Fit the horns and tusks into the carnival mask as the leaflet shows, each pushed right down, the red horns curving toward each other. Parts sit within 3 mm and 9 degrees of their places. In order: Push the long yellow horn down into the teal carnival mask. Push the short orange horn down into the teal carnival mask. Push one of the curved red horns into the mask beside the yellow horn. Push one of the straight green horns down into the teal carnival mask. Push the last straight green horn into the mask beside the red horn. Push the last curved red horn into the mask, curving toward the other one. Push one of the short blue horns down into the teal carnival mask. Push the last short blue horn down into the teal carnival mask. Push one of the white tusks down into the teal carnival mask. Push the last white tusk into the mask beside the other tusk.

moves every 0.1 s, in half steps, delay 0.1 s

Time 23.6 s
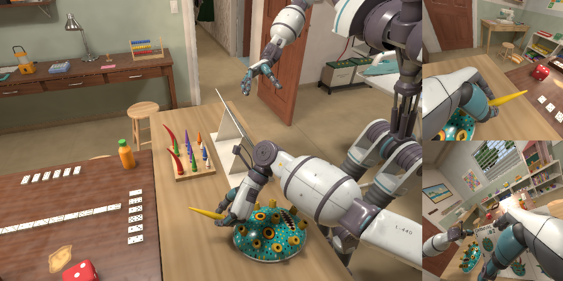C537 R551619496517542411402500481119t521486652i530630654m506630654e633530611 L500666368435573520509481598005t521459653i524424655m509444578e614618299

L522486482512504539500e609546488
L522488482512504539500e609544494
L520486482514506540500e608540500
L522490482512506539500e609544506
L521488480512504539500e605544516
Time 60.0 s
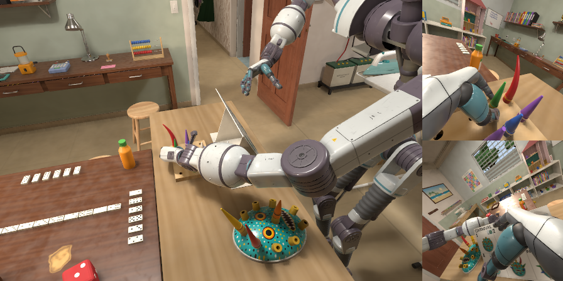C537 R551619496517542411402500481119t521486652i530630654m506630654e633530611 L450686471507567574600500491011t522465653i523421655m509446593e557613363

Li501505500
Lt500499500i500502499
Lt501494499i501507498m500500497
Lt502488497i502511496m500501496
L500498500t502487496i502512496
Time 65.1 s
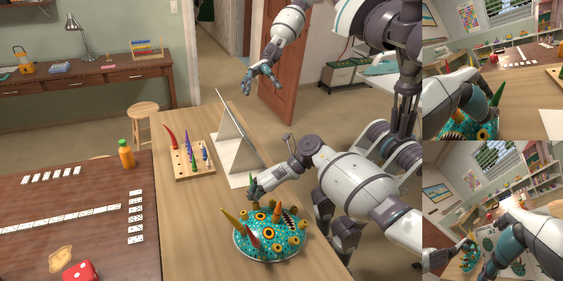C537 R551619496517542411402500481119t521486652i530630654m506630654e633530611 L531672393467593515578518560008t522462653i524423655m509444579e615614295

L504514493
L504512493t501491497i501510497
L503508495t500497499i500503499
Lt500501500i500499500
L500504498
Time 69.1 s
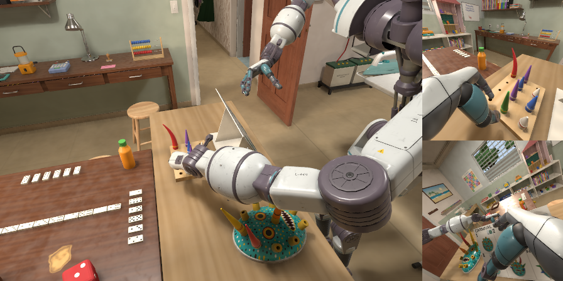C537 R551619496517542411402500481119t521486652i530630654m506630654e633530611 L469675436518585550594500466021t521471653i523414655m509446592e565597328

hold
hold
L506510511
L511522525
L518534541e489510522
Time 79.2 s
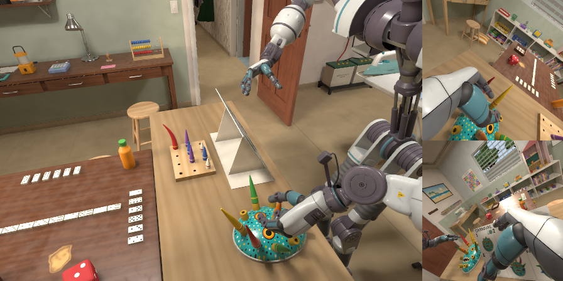C537 R551619496517542411402500481119t521486652i530630654m506630654e633530611 L529642360458559569562463569020t521470653i523413655m508446592e654578272

L430496590498524510500
L432498590496524509500e410562530
L432500590496524509500e407554534
L431504588496526509500e408548538
L430510590498526508500e409548544
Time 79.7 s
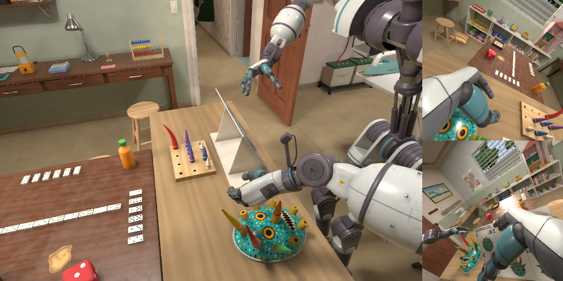C537 R551619496517542411402500481119t521486652i530630654m506630654e633530611 L511641383469558575578470555020t521470653i523413655m508446592e631594280

L430512590498524510500e408542548
L432514590496522509500
L435518589496524509500
L433518588496524509500
L433524586498524510500e412516559
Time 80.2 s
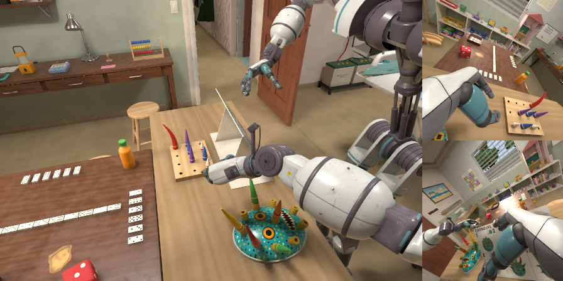C537 R551619496517542411402500481119t521486652i530630654m506630654e633530611 L492645408484559579591479535020t521470653i523413655m508446592e607603293

L433528588498524508500e409510563
L433530586496522507500e411506565
L435534587496522507500e414504570
L433534584496522509500e415496574
L433536584498522510500e414488578
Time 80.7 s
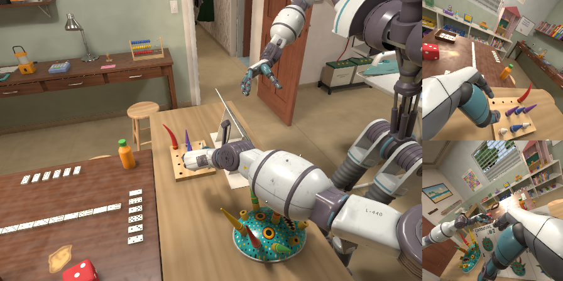C537 R551619496517542411402500481119t521486652i530630654m506630654e633530611 L475652430497561579598486515020t521470653i523413655m508446592e584603310

L435540585496522509500e413482584
L437542585496522507500e414474590
L438538581496520507500
L439536575496520507500
L442536574496520507500
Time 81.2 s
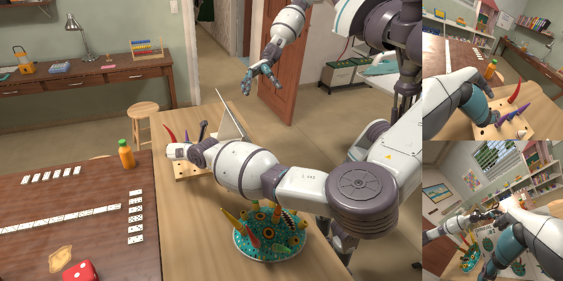C537 R551619496517542411402500481119t521486652i530630654m506630654e633530611 L461661449507563577600492497020t521470653i523413655m508446592e562597332

L440536573498518508500
L442540574498518508500
L439538575496518509500
L449532567496516507500
L463526551499512506500
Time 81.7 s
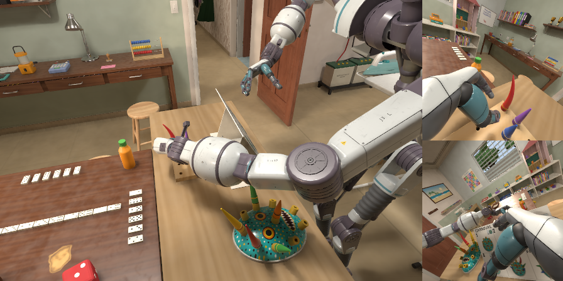C537 R551619496517542411402500481119t521486652i530630654m506630654e633530611 L446670467517566573598498478020t521470653i523413655m508446592e555611365

L478518526499506504500
L492508511
hold
L501502496
hold
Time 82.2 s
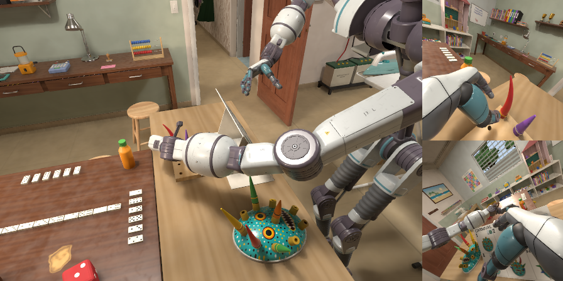C537 R551619496517542411402500481119t521486652i530630654m506630654e633530611 L442672472519567572597500474020t521470653i523413655m508446592e554612374

hold
L501506513
L507512526
L513520546e498502528
L517524557
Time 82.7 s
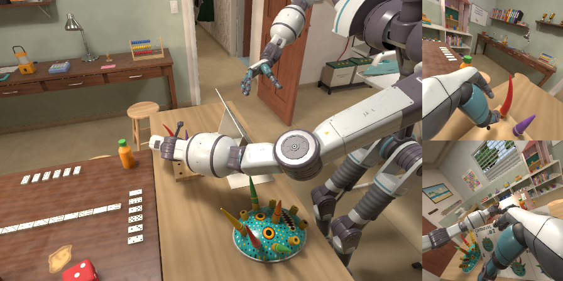C537 R551619496517542411402500481119t521486652i530630654m506630654e633530611 L443674476519567572597500474020t521470653i523413655m508446592e554613377

L515526556
L513528544i500501500e501504535
L507526524t500496500i500505500e499500526
L502524509e500500520
L500518500i500505500e501504513
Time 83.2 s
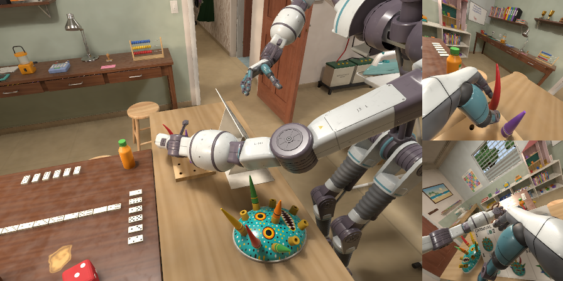C537 R551619497517542411402500481119t521486652i530630654m506630654e633530611 L445681487519567572597500474017t521468653i523416655m508446593e554614386

Lt500497500i500503500e501502504
hold
Lt500497500i500503500
Lt500497500i501505500
Lt500497500
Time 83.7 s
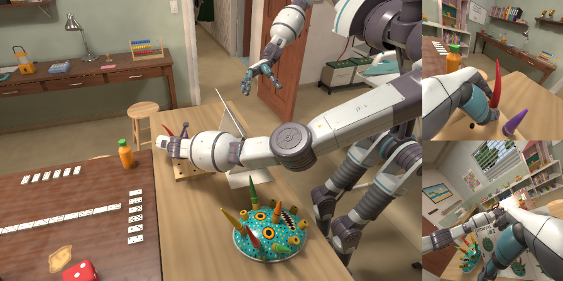C537 R551619496517542411402500481119t521486652i530630654m506630654e633530611 L445682486519567572597500474011t522464653i523421655m508446593e554614386

Lt500499500i500503499
Lt501493498i501507497m500500497
Lt501488497i502512496m500501496
L500498500t501487496
L500486500t501487497i502511497m500500496
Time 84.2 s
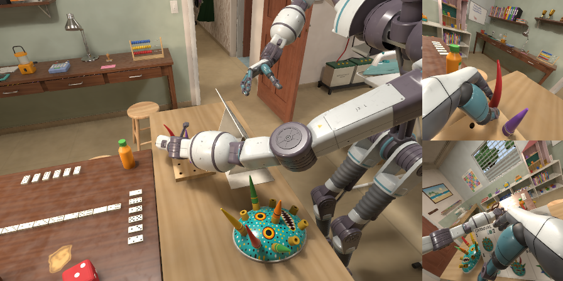C537 R551619496517542411402500481119t521486652i530630654m506630654e633530611 L445682486519567572597500474008t522463653i524424654m508446589e554614386

L500470500m500500496
L500452500i501512497m500500496
L503444496m500500496
L508450489498496500500
L511460478496492499500m500500496
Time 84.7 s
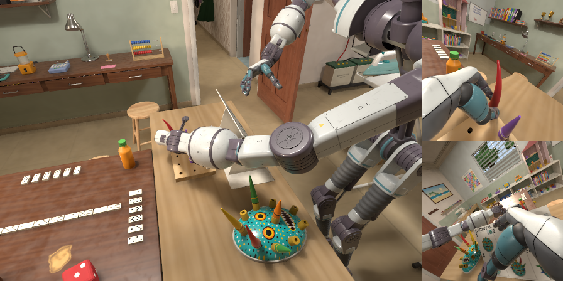C537 R551619496517542411402500481119t521486652i530630654m506630654e633530611 L446673486519567572597500475008t522463653i524424655m509446584e552608377

L518468473494488499500e479432426
L521472470494486499500m500499497e474410429
L520476472496488499500e472402447
L519484475496490499500e479414465
L517486477496490499500e485430474
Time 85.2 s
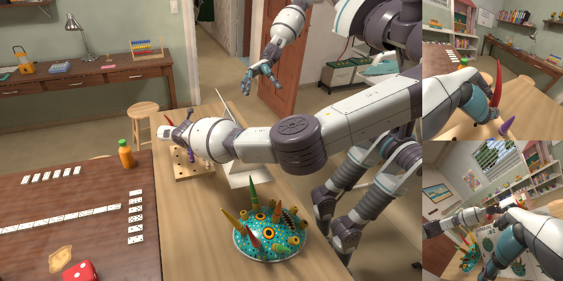C537 R551619496517542411402500481119t521486652i530630654m506630654e633530611 L450666479511570571599499486009t522463653i524424655m509445579e546587362

L519486477496490497500e496458469
L522482474496488497500
L523480470496488497500
L521476466494486499500
L527466457492480498500
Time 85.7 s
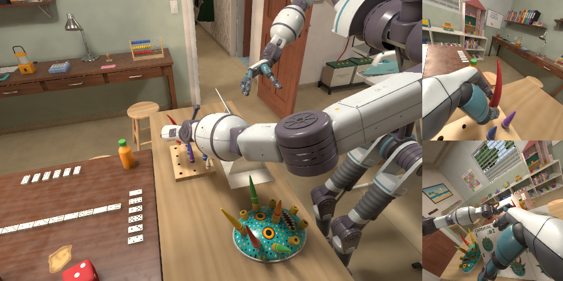C537 R551619496517542411402500481119t521486652i530630654m506630654e633530611 L455661472503572569600498497009t522463653i524424655m509445579e550588350

L540462447492474498500
L544454434490470500500e543526423
L550450427488468500500e537508428
L552452425488466500500e534498436
L554460425488466498500e530494443
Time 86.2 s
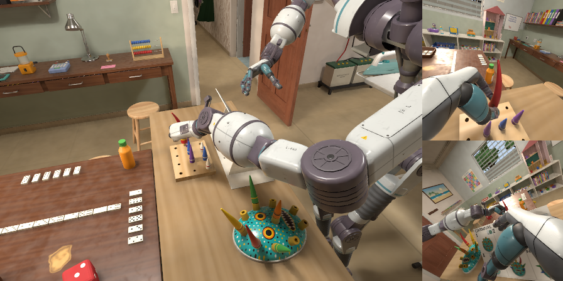C537 R551619496517542411402500481119t521486652i530630654m506630654e633530611 L465651457488577562598498522009t522463653i524424655m509445579e561594331

L554466426488466498500e527492450
L554474426486466497500e525492456
L555482424486466497500e524494462
L555490422486466497500e521494466
L557500420487466495500e521498468
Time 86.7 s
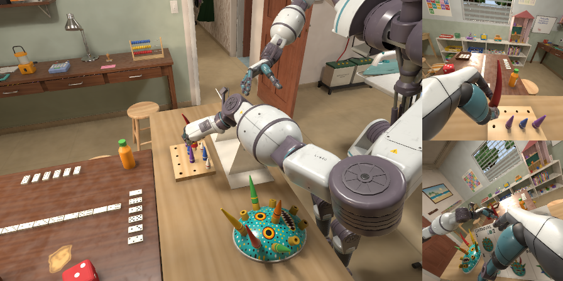C537 R551619496517542411402500481119t521486652i530630654m506630654e633530611 L480643435470583547585501553009t522463653i524424655m509445579e568592320

L558506418487466495500t502487497i502511497m500499499e522502472
L558514418485466495500e524506474
L558522418484466497500e523510478
L558530418486468497500e525514479
L556536420487468495500e527516479
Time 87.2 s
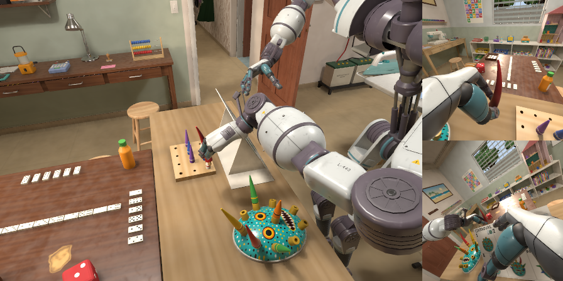C537 R551619497517542411402500481119t521486652i530630654m506630654e633530611 L494646413459587528565506575009t522463653i524423655m509444578e576595313

L556540420487468495500e526520483
L556540420487468495500e526520485
L555544422487468495500e528522485
L550540425486470497500e528520485
L546538436488476498500e525518489
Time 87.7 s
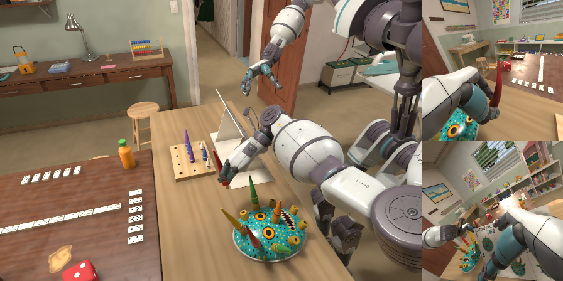C537 R551618496517542411402500481119t521486652i530630654m506630654e633530611 L507654394456589510545512589009t522463653i524423655m509444578e584599307

L539540449491480496500e520518490
L526536465495488497500e516514493
L516536481e513512497
L510526492498498498500
hold
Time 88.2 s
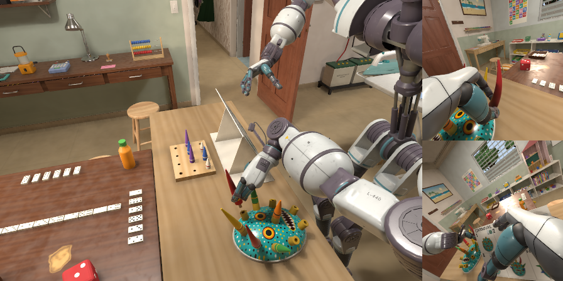C537 R551619496517542411402500481119t521486652i530630654m506630654e633530611 L515662384456590501534516593009t522463653i524423655m509444578e588603305

hold
hold
L503508495502500498500
L508514489504502499500
L508516489
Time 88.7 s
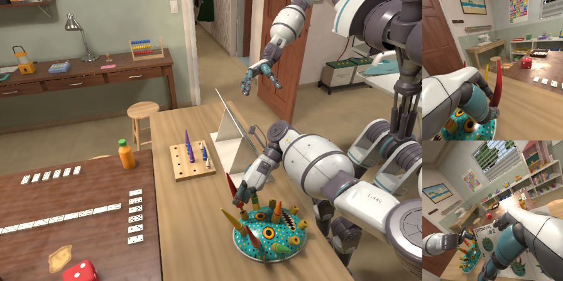C537 R551619496517542411402500481119t521486652i530630654m506630654e633530611 L516665383457590502534514593009t522463653i524423655m509444578e590603304

L505512495
L503512496502500500500
L503512496
L502508498
hold
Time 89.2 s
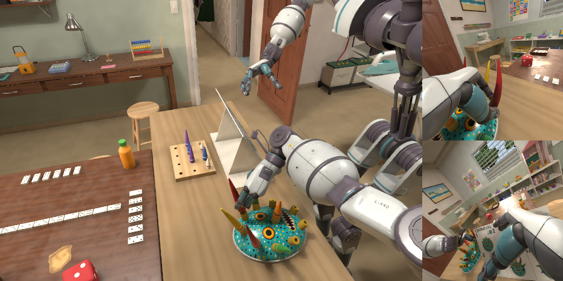C537 R551619496517542411402500481119t521486652i530630654m506630654e633530611 L517667382457590503535513593009t522463653i524423655m509444578e592604303

hold
hold
L502506498
L505512497
L505514495
L505512495t502490497i501508497
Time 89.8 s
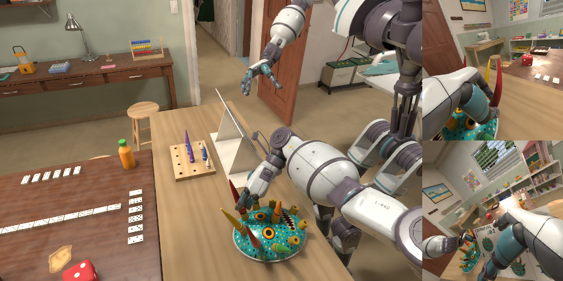C537 R551619496517542411402500481119t521486652i530630654m506630654e633530611 L517669382457590503535513593009t522463653i524423655m509444578e593605303

L503508496t501497499i500503499
Lt500501500i500499500e498496500
hold
Lt499501500i500499500
Lt499501500
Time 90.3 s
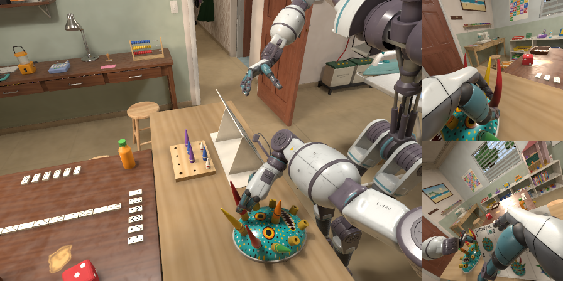C537 R551619497517542411402500481119t521486652i530630654m506630654e633530611 L518670381457590503535513593012t523464653i524421655m509444578e593605303

Lt499503500i499497500
Lt499507500i499492500m500501504
Lt499508500i499491500m500502509
L500500500t499504500i499495500m500502509
L502498500t500499500m500501509
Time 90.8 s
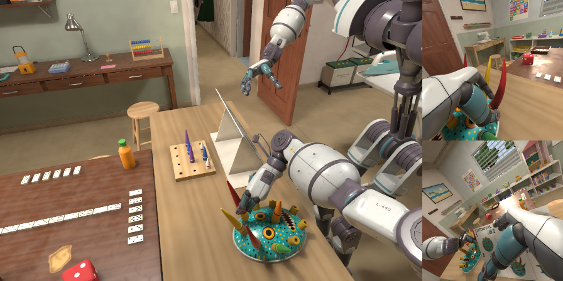C537 R551619496517542411402500481119t521486652i530630654m506630654e633530611 L518670381457590503535513593022t521472653i523413655m509446585e593605303

L504486501498506500500t500498500i500501500m500500506
L510468500496512497500i500501500m500500503
L516444501496520497500m500499502e508458471
L523426505495528495500t500498500i500502500e510444463
L521414508495536493500t500496500i500505500e512434460
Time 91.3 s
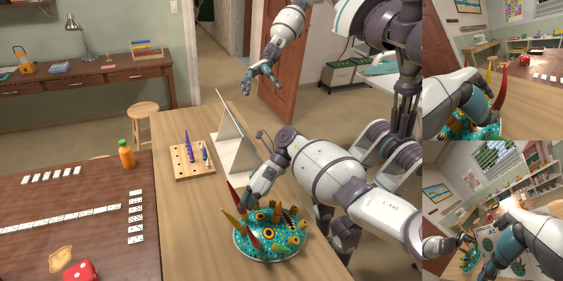C537 R551619496517542411402500481119t521486652i530630654m506630654e633530611 L520662382459591505544515589021t521470653i523413655m509446592e595597298

L516414513495538493500i500503499e514434462
L502420519495538493500t499500500i500501500e510438469
L493426525495538495500t500501500i500501500e505442477
L485434532497540493500t501495499i501505499m500500499e502446482
L481436535499540494500t500499500i500501500m500500501e501448484
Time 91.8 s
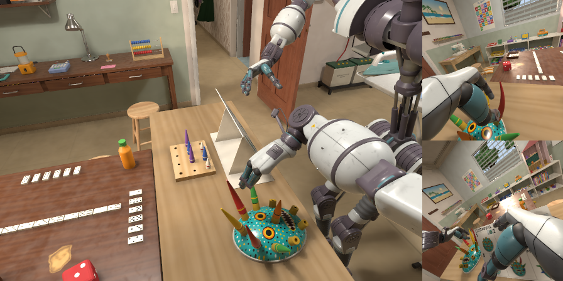C537 R551619496517542411402500481119t521486652i530630654m506630654e633530611 L522642387467594512571516569017t521468653i523417655m509445593e596582291

L476438536499538494500t500498500i500501500m500501500e499448487
L474440537499538496500t500494499i500505499m500500497e496452491
L473448539499538496500t500499500i500499500m499500500e493454494
L473458541499540494500t500502501m500500501
L470468545499540494500m500500502
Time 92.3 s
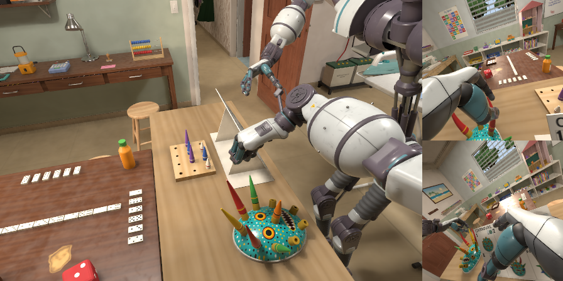C537 R551619496517542411402500481119t521486652i530630654m506630654e633530611 L517628397478596519590513541010t522463653i523420654m508446592e594571289

L468480546499538494500
L467492550501538494500t500501500
L464500554501538494500e469486520
L462512557502538492500e462488527
L461524561500538492500e456494534
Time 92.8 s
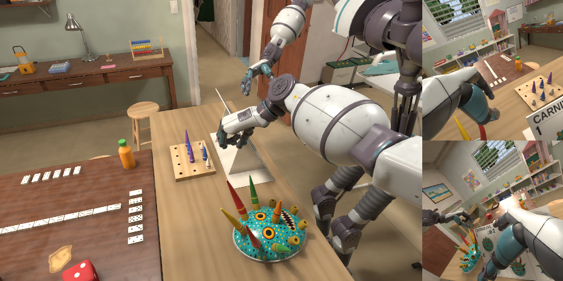C537 R551619496517542411402500481119t521486652i530630654m506630654e633530611 L509625409491597523599508508014t521466654i523418654m509446593e587566294

L460536565500538492500e453502539
L459542567501538494500e450506545
L457548569502538492500e447508550
L457548569502538492500e445506556
L457548569502538492500e444504564
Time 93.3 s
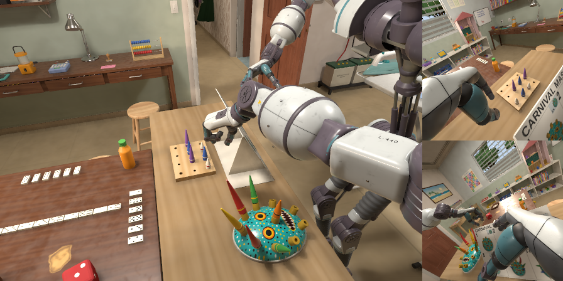C537 R551619496517542411402500481119t521486652i530630654m506630654e633530611 L499635425506597522597500474014t521466654i523418654m509446593e573566306

L459550569502538492500e443508568
L459552569500536492500e442512574
L457550569499536494500e444518580
L457550569499538494500e448526585
L459548569502538492500e453536590
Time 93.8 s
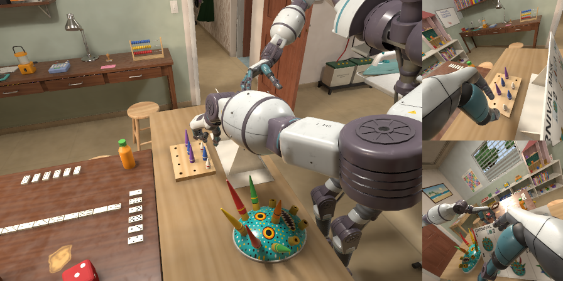C537 R551618496517542411402500481119t521486652i530630654m506630654e633530611 L488648444521596516580493441014t521466654i523418654m509446593e558569325

L461552570501538494500
L461546570501536496500
L467548569500536498500
L472544564500534498500
L478534548502526500500
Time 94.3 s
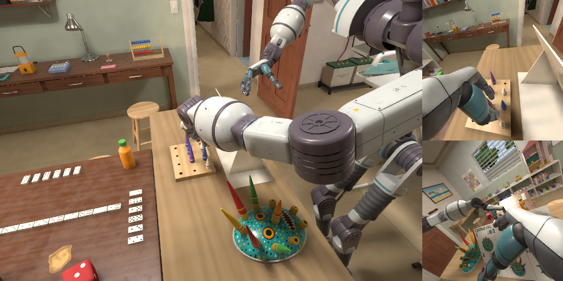C537 R551619496517542411402500481119t521486652i530630654m506630654e633530611 L479660460530595508557489418014t521466654i523418654m509446593e548583350

L485524534502518500500e489520555
L493512515e494504527
Le498500510
hold
hold
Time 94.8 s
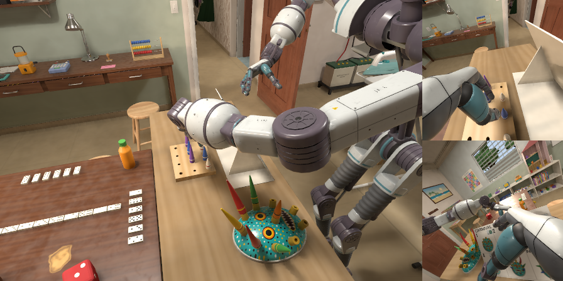C537 R551619496517542411402500481119t521486652i530630654m506630654e633530611 L477663465531595507550490414014t521466654i523418654m509446593e547586358

L500502500
hold
hold
L498500500
hold
hold
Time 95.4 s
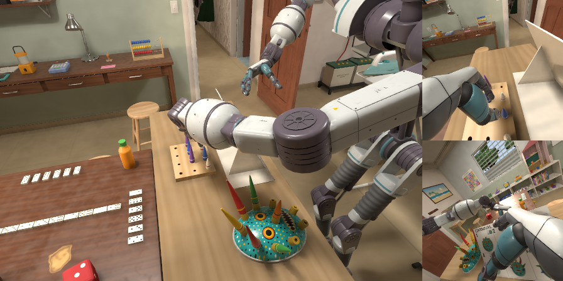C537 R551619496517542411402500481119t521486652i530630654m506630654e633530611 L476663465530595507550490414014t521466654i523418654m509446593e547586358

hold
L499504496
L497508493
L503520495
L513530499
L518538502
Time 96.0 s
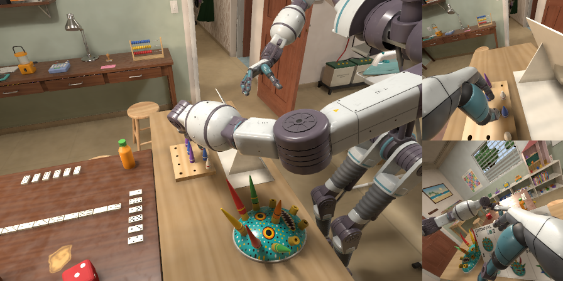C537 R551619496517542411402500481119t521486652i530630654m506630654e633530611 L477667464531595507550490414014t521466654i523418654m509446593e548588358

L518536504
L518538504
L518538502t500497500
L518534502t500494500i500503501e504510499
L514528503e502506500
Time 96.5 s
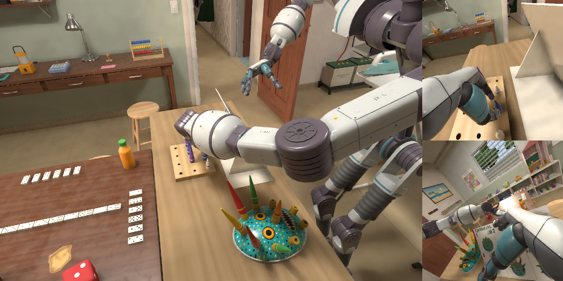C537 R551619496517542411402500481119t521486652i530630654m506630654e633530611 L482677465531595506550490414012t522464654i523418655m509446593e549593357

L507516504t500495500i500504500e502504502
Lt500499500e500506500
L500500500t500495499i501506499m500500499
Lt500499500i500502500m499500500
Lt500496500i501504500m500500501
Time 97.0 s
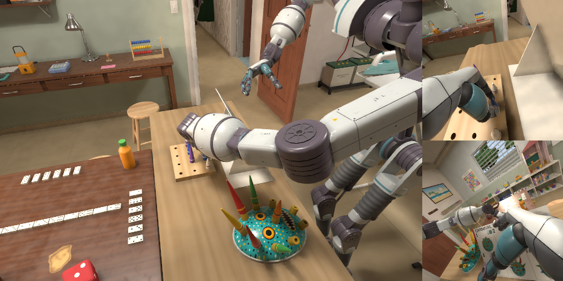C537 R551619496517542411402500481119t521486652i530630654m506630654e633530611 L483679465531595506550490414004t522459653i524424655m508446592e550594357

Lt500497499i500502499m501500500
Lt501492498i501507498m500500497
Lt501487496i502512496m500501496
Lm500501496
L500496500t501487496i502513496m500500496
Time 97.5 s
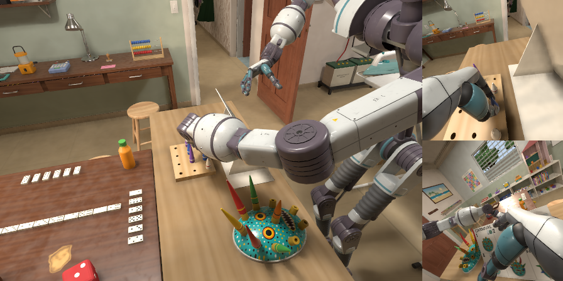C537 R551619496517542411402500481119t521486652i530630654m506630654e633530611 L483679465531595507550490414001t522457653i524425654m509446589e550594357

L500484500m500500496
L500472500m500500496
L497464495500500502500m500500496
L494462489499502504500
L487452475503502507500m500500496
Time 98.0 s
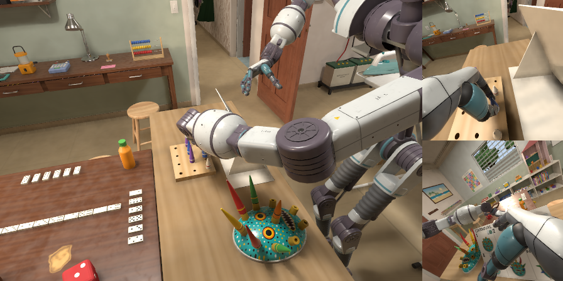C537 R551619496517542411402500481119t521486652i530630654m506630654e633530611 L482672464529595506550490414001t521457653i524425654m509446583e549591355

L484444460504502511500e506466452
L493438445501498513500
L509438438499494514500m500499498
L533448429495488515500
L549452422492484517500
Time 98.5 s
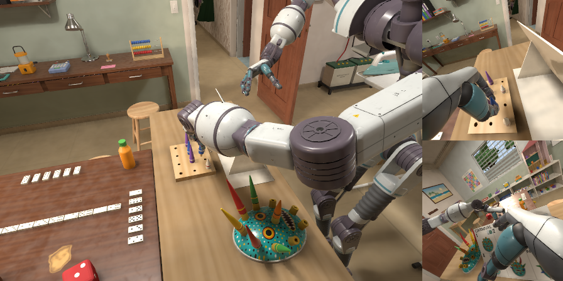C537 R551619496517542411402500481119t521486652i530630654m506630654e633530611 L484657449516599506555496417001t521456653i524425654m509445579e553580337

L557450420492482519500e542430394
L562454419492482519500
L562454419490482516500
L562458419489484514500
L562464419485488511500
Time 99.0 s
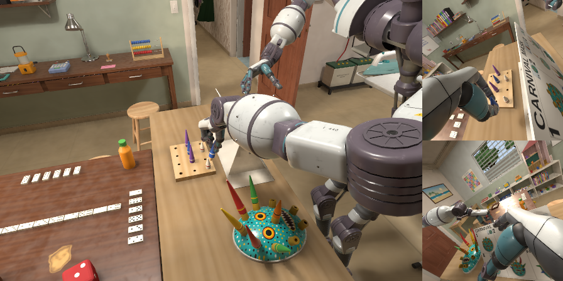C537 R551619496517542411402500481119t521486652i530630654m506630654e633530611 L498646430500600500567500426001t521456653i524425654m509445579e567566312

L564470419482490508500e554468436
L564476419481494504500e550464445
L566482420477498501500e547462451
L570494421474500497500e541468460
L573502425473502492500e536470467
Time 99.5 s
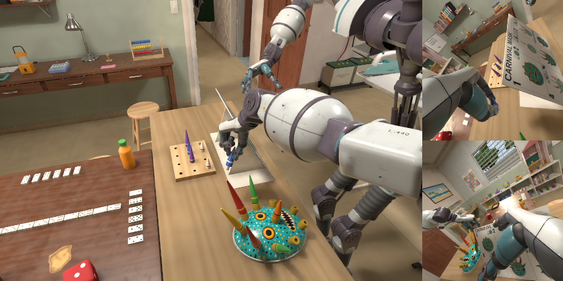C537 R551619496517542411402500481119t521486652i530630654m506630654e633530611 L518640408496598482571490430001t521456653i524425654m509445579e581559298

L569512441476502489500e525480479
L566526459480502488500e513492488
L560536476484500487500e500502500
L555546489487498485500
L549546500489498483500t503488496m500499500
